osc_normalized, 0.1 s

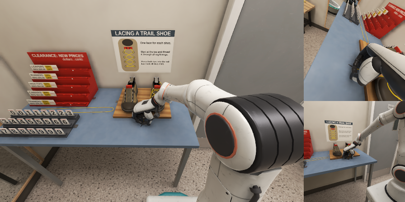R 527 224 -2, -1 1 -100, 35 94 0, 0, tips 24 56 155, 26 77 156, 9 61 105, -14 57 94, -30 56 84. Base. Camera 27 158 587, 78 1 -63, 2 -100 0

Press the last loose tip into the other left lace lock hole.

[0.000, 0.000, 0.000, 0.000, 0.000, 0.000, 1.00, 0.000, -0.021, -0.006, 0.001, 0.018, -0.006, 0.000, 0.000, 0.000, 0.000, 0.000, 0.000, 0.000, 0.000, 0.000, 0.000, 0.000, 0.000]
